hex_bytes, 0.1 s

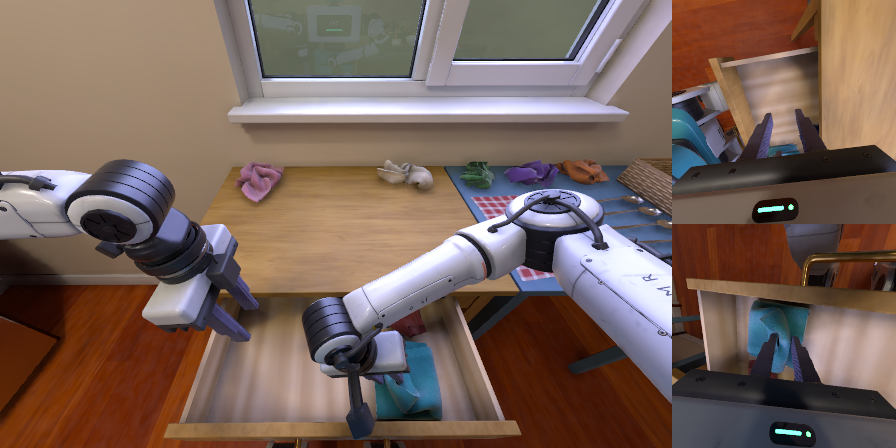R 103 531 112, 43 90 0, -90 43 4, 28. L -154 393 165, 14 99 0, 0 0 100, 42. Base. Head 0 45. Camera 1284, 0 71 71, 100 0 0

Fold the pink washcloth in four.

7FC8347A57968037FFC7E800800800800800800AB3800800800800800
